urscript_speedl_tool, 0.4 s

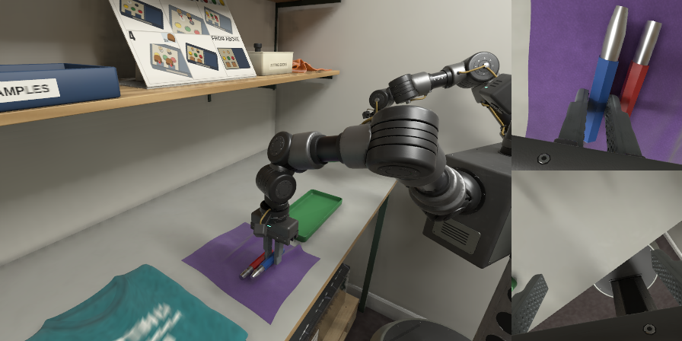R 468 371 1065, 0 100 0, 90 0 43, 110. L 49 487 582, 0 100 0, -78 0 62, 19. Camera 527, 0 39 92, 100 -1 0

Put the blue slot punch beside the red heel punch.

speedl(in_tool([0.000, 0.000, 0.000, 0.00, 0.00, 0.00]), a=5) # right
rq_move(0) # right
speedl(in_tool([0.000, -0.001, 0.049, -0.01, 0.01, 0.00]), a=5) # left
rq_move(176) # left
